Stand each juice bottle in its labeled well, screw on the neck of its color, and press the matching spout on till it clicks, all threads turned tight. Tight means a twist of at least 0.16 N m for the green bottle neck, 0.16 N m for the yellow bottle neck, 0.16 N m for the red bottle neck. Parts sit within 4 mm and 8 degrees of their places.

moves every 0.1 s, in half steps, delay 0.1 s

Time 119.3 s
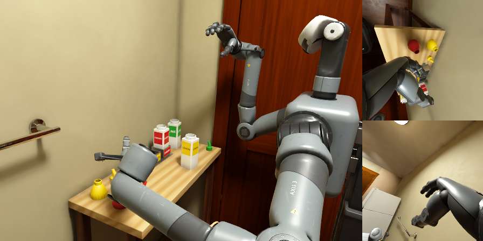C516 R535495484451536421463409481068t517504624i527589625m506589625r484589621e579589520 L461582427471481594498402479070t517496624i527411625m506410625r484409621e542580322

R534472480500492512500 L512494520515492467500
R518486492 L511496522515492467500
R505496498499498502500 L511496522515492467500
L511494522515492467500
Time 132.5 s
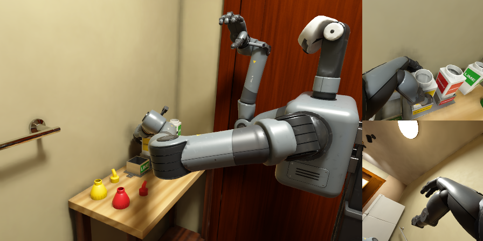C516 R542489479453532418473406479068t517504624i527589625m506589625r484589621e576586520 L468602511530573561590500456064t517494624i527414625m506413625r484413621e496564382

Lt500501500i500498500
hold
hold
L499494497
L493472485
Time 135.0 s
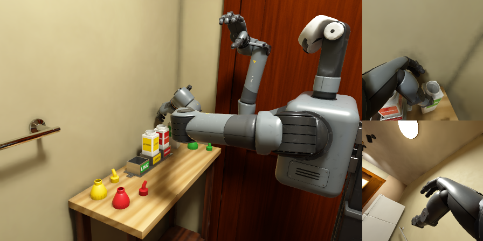C516 R542489478453532418473406478068t517504624i527589625m506589625r484589621e576586520 L490588554523574563595498468069t517496624i527411625m506410625r484411621e505558424

L512558536
L511552531
L508540523e522512526
L505522512
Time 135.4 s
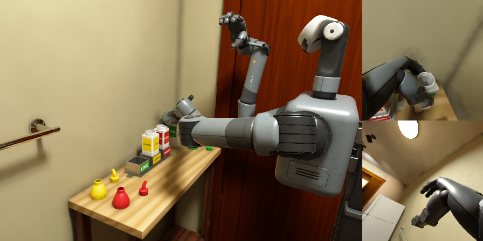C516 R542489479453532418473406479068t517504624i527589625m506589625r484589621e576586520 L492600561523574564595499468070t516496624i527410625m506410625r484410621e511564431

hold
hold
Lt500498500i500503500m500503500r500503500
L502498501t500492500i499509500m500508500r501508500
Lt500498500i500502500m500501500r501506500
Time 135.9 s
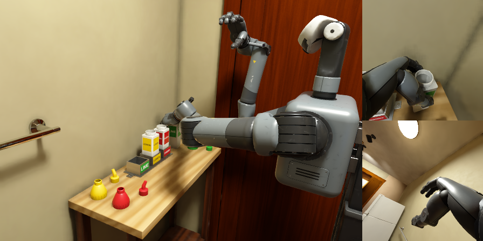C516 R542489479453532418473406479068t517504624i527589625m506589625r484589621e576586520 L492602562522574564595499468064t517494624i527414625m506413625r484414621e513565433

Lt501489500i500505500m500503500r500505500
L500500500t500497500i500504500m500504500r500503500
Lt500496500r500504500
Lt500503500i500499500m500505500r500500499
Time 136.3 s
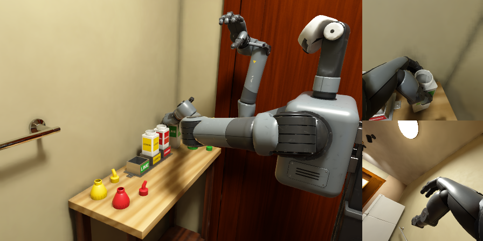C516 R542489479453532418473406479068t517504624i527589625m506589625r484589621e576586520 L493602562522574564595499468056t517490624i527418625m506417625r484418621e513565433

L500496500t501490499i500504500m500501499r500501500
L500474500t501478497i499510499m500503499r500502500
L498446499t502471495i499515498m500505499r500504500
L497422496500502500500t502474496m500507499
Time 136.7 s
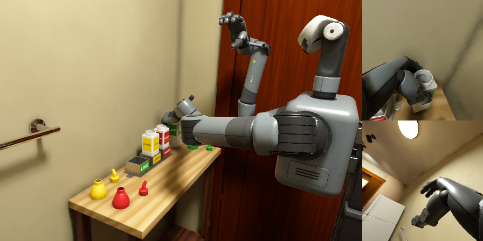C516 R542489479453532418473406479068t517504624i527589625m506589625r484589621e576586520 L493598562522574564595499468053t517487623i527418625m506418624r484418621e513564433

L495404493t502474496i499517498m500509499e484448491
L493396487500502500500t502475496i499516498
L490400481498504499500t502477496i499515498m500507499
L486402472t502479497i499513499
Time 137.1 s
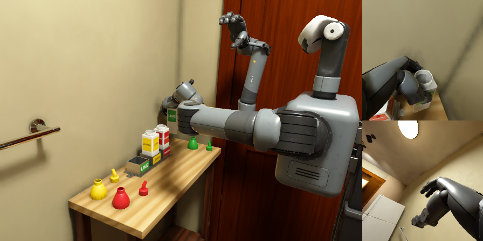C516 R542489479453532418473406479068t517504624i527589625m506589625r484589621e576586520 L491578560523574564594499467052t517488624i527419625m506418625r484418621e510554431

L481406464500502500500t502480497i499512499m500506499e479452468
L476414453500502500500t502482498i499511499m500505499r500503500
L471420441500504500500t501482498
L468436430
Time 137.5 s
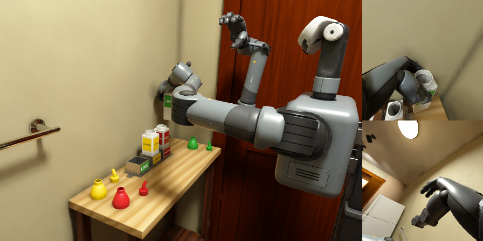C516 R542489479453532418473406479068t517504624i527589625m506589625r484589621e576586520 L487558552525574563594499465053t517488624i527419625m506418625r484419621e505545425

L463450421500502500500
L460464414498504499500e472488421
L459476412e476494419
L458488406500502500500e480500412
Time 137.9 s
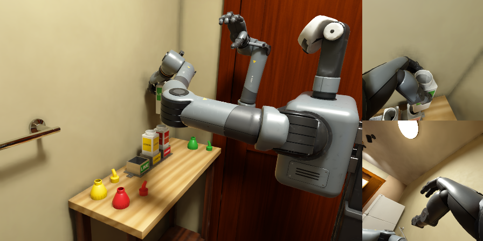C516 R542489479453532418473406479068t517504624i527589625m506589625r484589621e576586520 L478548534526574562593499463053t517488624i527419625m506418625r484419621e498541410

L458500406500504500500
L456508405
L459518409
L459530412498502499500
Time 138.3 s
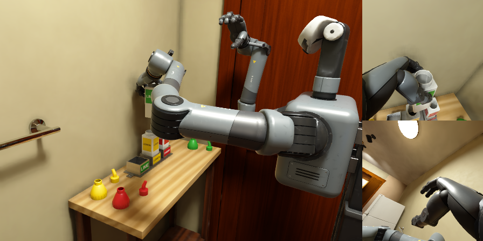C516 R542489479453532418473406479068t517504624i527589625m506589625r484589621e576586520 L469549514527574562592499461053t517488624i527419625m506418625r484419621e495542391

L462542415500504500500e506512421
L468556425500504500500
L471570436
L477582451498502499500
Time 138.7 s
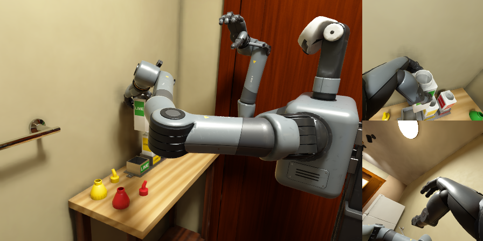C516 R542489479453532418473406479068t517504624i527589625m506589625r484589621e576586520 L461559496528574561591499459053t517488624i527419625m506418625r484419621e496546374

L483590464498504499500
L491584479
L496574491500502500500
L499558497
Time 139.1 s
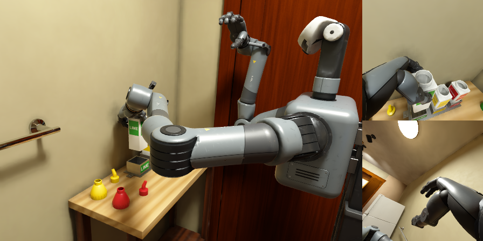C516 R542489479453532418473406479068t517504624i527589625m506589625r484589621e576586520 L457577490529574560590499457053t517488624i527419625m506418625r484419621e497553366

L501542498
L501522498
hold
hold
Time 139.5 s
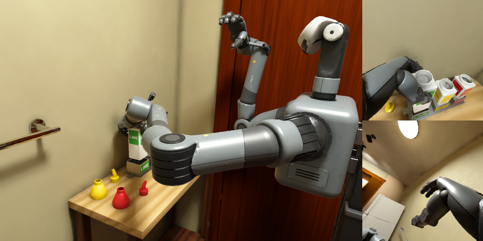C516 R542489479453532418473406479068t517504624i527589625m506589625r484589621e576586520 L457585489530574560590499457053t517488624i527419625m506418625r484419621e498557365

hold
L500502500502502501500
L501508498501504503500
L501524498e502500496
L501542498t502481497
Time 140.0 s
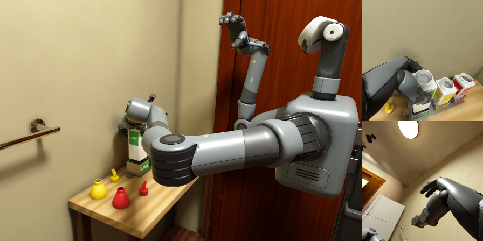C516 R542489479453532418473406479068t517504624i527589625m506589625r484589621e576586520 L458586489530574560589500455053t517488624i527419625m506418625r484419621e498558365

L500554500
L500556500
L502546501
L500532500
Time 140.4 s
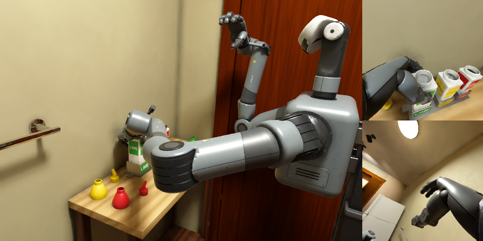C516 R542489479453532418473406479068t517504624i527589625m506589625r484589621e576586520 L458598489530574560589500455053t517488623i527419625m506418625r484419621e499562365

L500516500
hold
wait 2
Lt501490500i500506500m500503500r500502500
Lt499500500i500501500m500501500r500500501
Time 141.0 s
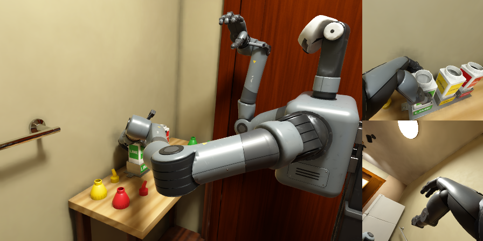C516 R542489479453532418473406479068t517504624i527589625m506589625r484589621e576586520 L457601489530574560590500455054t517489624i527418625m506418625r484419621e499564365

Lt500501500i500499500m500499500r500499500
Lt500501500i500498500m500498500r500498500
Lt500501500i500497500m500497500r500497499
Lt500502500i500497500m500497500r500497500
Lt500506500i501495500m500494500r499494500
Lt500505500
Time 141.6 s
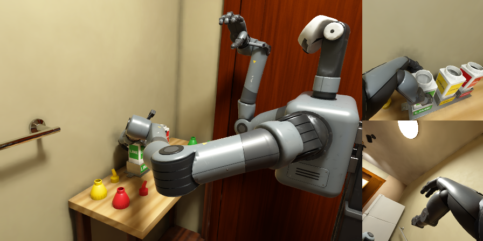C516 R542489479453532418473406479068t517504624i527589625m506589625r484589621e576586520 L457601489530574560590500455059t517491624i527415625m506415625r484416621e499564365

Lt500503500m500497500
hold
hold
L501500498
L498486492
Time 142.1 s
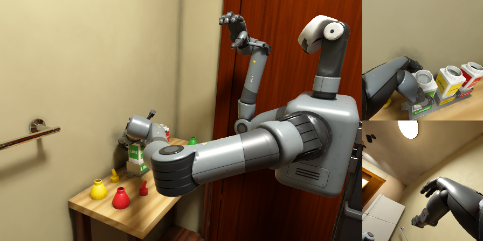C516 R542489479453532418473406479068t517504624i527589625m506589625r484589621e576586520 L457601489530574560590500455068t517496624i527412625m506411625r484411621e499564365

L491464479
L484444462496498503500
L483438443489496503500
L488454425479494505500
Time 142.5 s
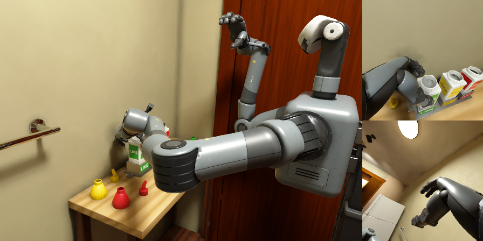C516 R542489479453532418473406479068t517504624i527589625m506589625r484589621e576586520 L455593483528576559590500456068t517496624i527412625m506411625r484411621e499559362

L498482412473490508500
L502506405467488510500e526458448
L504518404466488509500e527462455
L505524407467488510500e528468456
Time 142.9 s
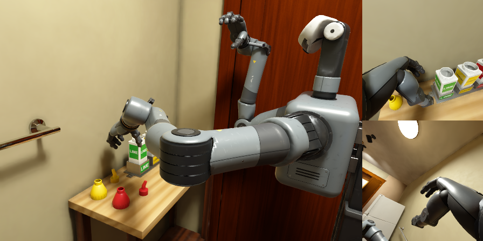C516 R542489479453532418473406479068t517504624i527589625m506589625r484589621e576586520 L454590463519588544593498464068t517496624i527412625m506411625r484411621e504549351

L505530407467488510500e528472465
L504532409466488509500
L505538412466488509500
L504544422468490508500
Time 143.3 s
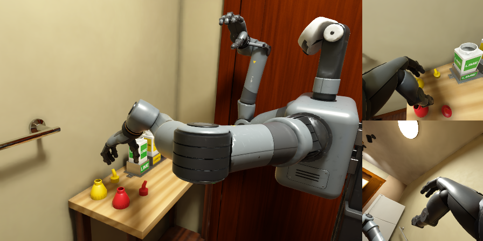C516 R542489479453532418473406479068t517504624i527589625m506589625r484589621e576586520 L454597443508597522596498474068t517496624i527412625m506411625r484411621e510543342

L504552434471490507500
L504554455476492507500
L503550479484494505500
L501538494490496501500
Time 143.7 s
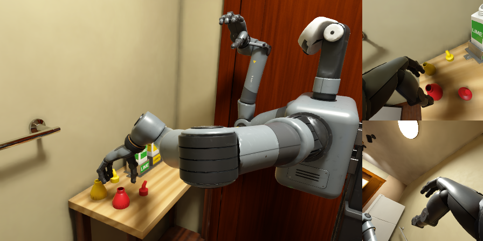C516 R542489479453532418473406478068t517504624i527589625m506589625r484589621e576586520 L454609429501600502598499481068t517496624i527412625m506411625r484411621e512544340

hold
hold
hold
L501522498499500502500
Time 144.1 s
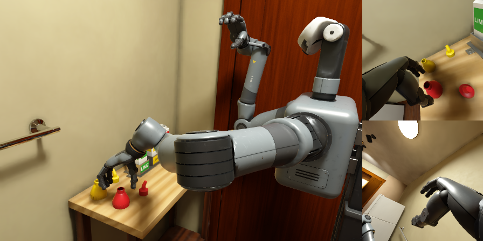C516 R542489479453532418473406479068t517504624i527589625m506589625r484589621e576586520 L454611429501600500598499482068t517496624i527412625m506411625r484411621e511546340

L500544500
L500556500
L500554500502502501500
L502548501
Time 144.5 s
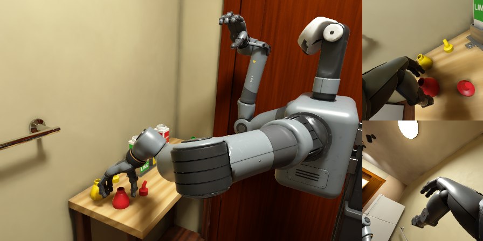C516 R542489479453532418473406479068t517504624i527589625m506589625r484589621e576586520 L454621429501600500598499482068t517496624i527412625m506411625r484411621e510549341

L502536501
L502520501
hold
hold
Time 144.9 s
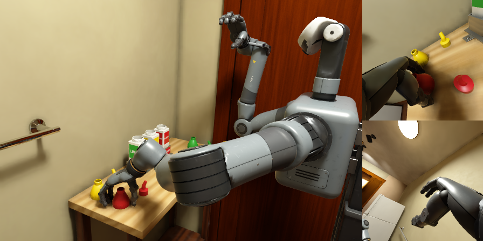C516 R542489479453532418473406479068t517504624i527589625m506589625r484589621e576586520 L454627429500600501598500481068t517496624i527412625m506411625r484411621e510553342

hold
L498498499500498500500t500495500i500505500m500505500r500505500
Lt500489500i499510500m500511500r501511500
Lt500493500i499506500m500507500r501507500
Lt500491500i500504500m500502500r500505500
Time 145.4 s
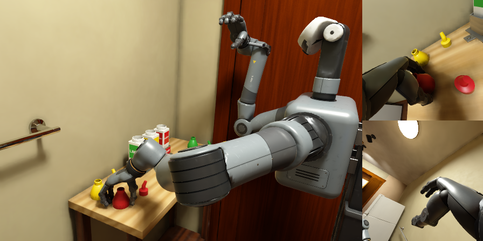C516 R542489479453532418473406479068t517504624i527589625m506589625r484589621e576586520 L454627429500600501598500482054t517489624i527418625m506418625r484418621e510553342

Lt501479497i499510499m500505499r500503500
L500494500t503466492i499518497m500509498
L501472503t503466491i498520496m500511497
L501442503500498500500t504466491i498523496m500515497r500503500e503468495
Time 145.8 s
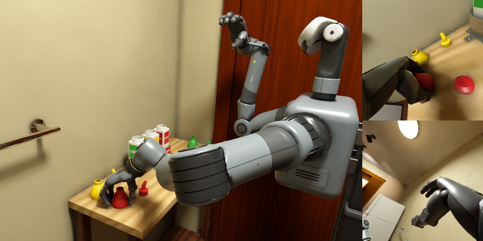C516 R542489479453532418473406479068t517504624i527589625m506589625r484589621e576586520 L454626429500600501598500482049t516484623i527419625m506418625r485422621e510553342

L502416508t504469492i498522496m500514497r500504500e502456501
L504400518500498500500t504472493i498519497m500513497e499462506
L507396529500496500500t504477495i499516498m500510498
L509400542498496499500t504481497i499513499m500508499
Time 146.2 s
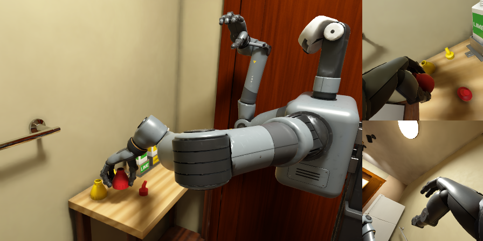C516 R543489479453532418473406478068t517504624i527589625m506589625r484589621e576586520 L455607432500600501599500484049t515484623i527419625m506418625r485425621e510546342

L510406558498496499500t504484498i499511499
L514420571t503486498i499510499
L518432583500498500500i499511499
L520444593500496500500t501485498
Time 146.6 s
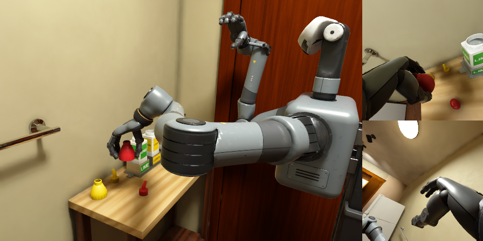C516 R542489479453532418473406478068t517504624i527589625m506589625r484589621e576586520 L458588445500600500599500486050t517485624i527419625m506419625r485426621e505544350

L521458600500496500500t501482497i499512498e459504596
L521470603500496500500t501480497i499513498m500508498e466500600
L522480606500496500500e474500602
L524488606t502480497e483504607
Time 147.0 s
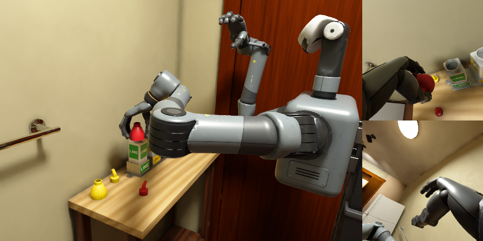C516 R542489479453532418473406479068t517504624i527589625m506589625r484589621e576586520 L462580466501600500599499490050t516486624i527420625m506419625r485426621e496545370

L524494606500498500500e492502607
L522498606500496500500e501498607
L522500606502496501500e510498608
L524500606502496501500e518498608
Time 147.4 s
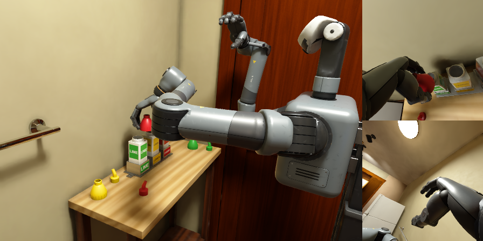C516 R542489479453532418473406479068t517504624i527589625m506589625r484589621e576586520 L468579493501600500600499493050t516486624i527420625m506419625r485426621e496545400

L524498606502496501500e528492607
L524500606
L522502606502498501500
L521506603502496501500
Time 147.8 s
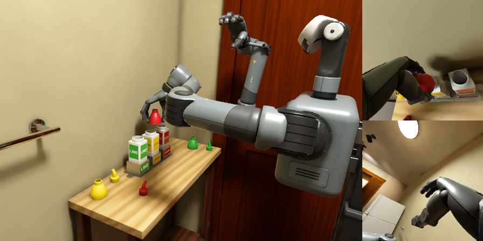C516 R542489479453532418473406479068t517504624i527589625m506589625r484589621e576586520 L473579513502600500600498495050t516486624i527420625m506419625r485426621e501544418

L519516590
L516524575502498501500
L507532545
L501534519
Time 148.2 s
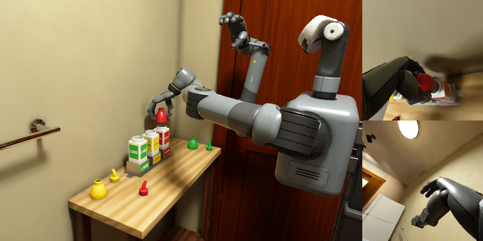C516 R543489479453532418473406479068t517504624i527589625m506589625r484589621e576586520 L478583531502600500600498497050t516486624i527420625m506419625r485426621e516544439

L498528504
L498514499
hold
hold
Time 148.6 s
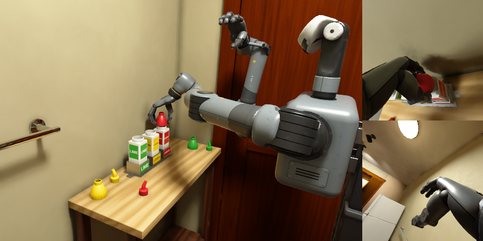C516 R542489479453532418473406478068t517504624i527589625m506589625r484589621e576586520 L478587532502600500600499497050t516486624i527420625m506419625r485426621e519547441

L500500500
hold
hold
L501502498501498503500
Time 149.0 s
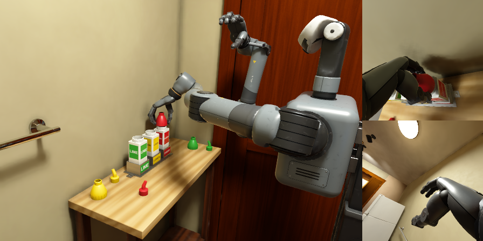C516 R542489479453532418473406479068t517504624i527589625m506589625r484589621e576586520 L478588533501600501600499497050t516486624i527420625m506419625r485426621e518547441

L504504497
L504504497
L501504498
L498504499
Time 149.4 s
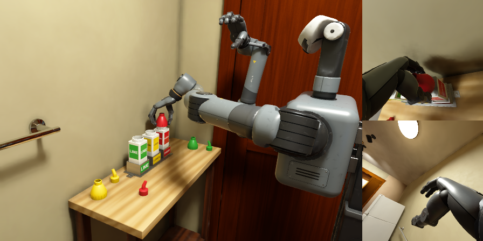C516 R542489479453532418473406479068t517504624i527589625m506589625r484589621e576586520 L478588532500600501600500498050t516486624i527420625m506419625r485426621e518547441

L500506500
L500506500
L500506500t504480497
hold
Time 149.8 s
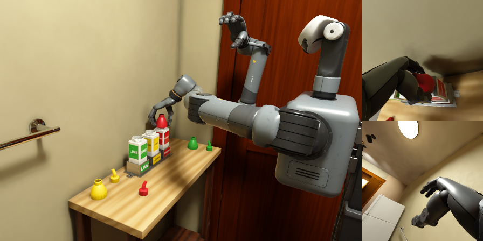C516 R542489479453532418473406479068t517504624i527589625m506589625r484589621e576586520 L478590532500600501600500498050t517486624i527420625m506419625r485426621e518548441

hold
hold
L502504501t501479496m500507499
L500506500
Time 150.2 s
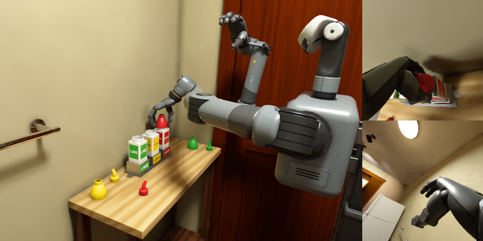C516 R542489479453532418473406479068t517504624i527589625m506589625r484589621e576586520 L478590532500600501600500498050t518486624i527420625m506420624r485426621e518548441

L500506500
L500504500500506500500e492494493
L500504500500538500500e462496461
L498502499500572500500
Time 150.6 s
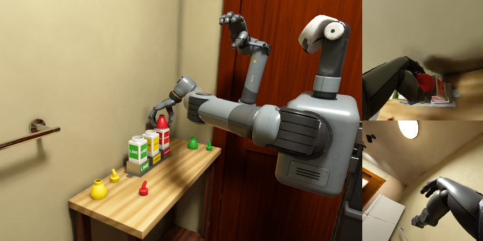C516 R543489479453532418473406479068t517504624i527589625m506589625r484589621e576586520 L478591532500600501600500493050t517486623i527420625m506419625r485426621e517548440

L497502496500588500500
L497502496500590500500
L498502499500590500500e465502442
L499502502500592500500
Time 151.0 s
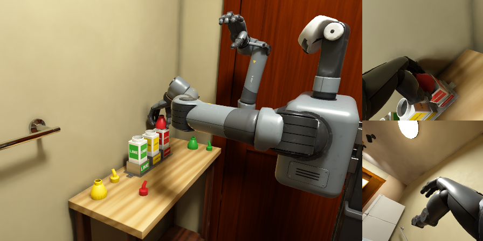C516 R542489478453532418473406478068t517504624i527589625m506589625r484589621e576586520 L478591532500600501576500435050t517486623i527420625m506419625r485426621e506549426

L498502499500592500500
L496502498501592498500
L496500500501590498500
L497500501500584500500
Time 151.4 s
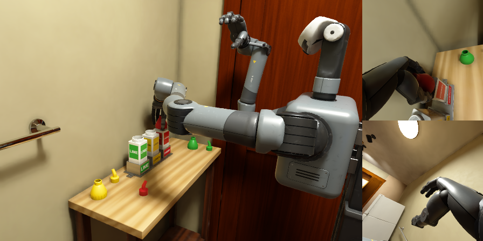C516 R542489479453532418473406478068t517504624i527589625m506589625r484589621e576586520 L478591531500600500518500402050t517486623i527420625m506419625r485426621e502550420

L499500502500552500500
L502502501
L503500499500504500500
hold
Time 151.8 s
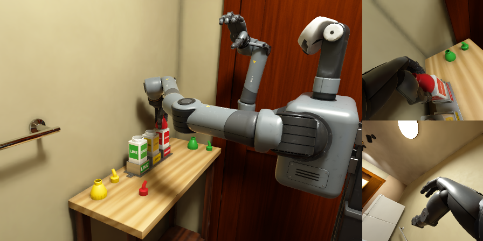C516 R543489479453532418473406479068t517504624i527589625m506589625r484589621e576586520 L478591532500600500486501401050t517486623i527420625m506419625r485426621e506551426

hold
L499500502500498500500t501484498i499510499m500506499
L499500502500496500500t500495500i500503500m500502500
Lt500501500i500499500m500499500r500499500
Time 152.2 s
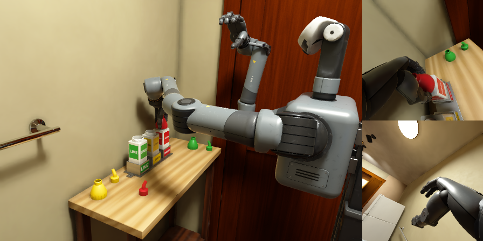C516 R542489479453532418473406479068t517504624i527589625m506589625r484589621e576586520 L478591532500600501486501401050t517486623i527420625m506419625r485426621e506551426

L500500500500492500500t500501500m500499500r500498500
L500500500500460500500t500501500i500498500m500498500r500497500
L500500500500428500500t500502500i500498500m500497500r500497500e479488459
L503500499500414500500t501502500i500497500r500497500
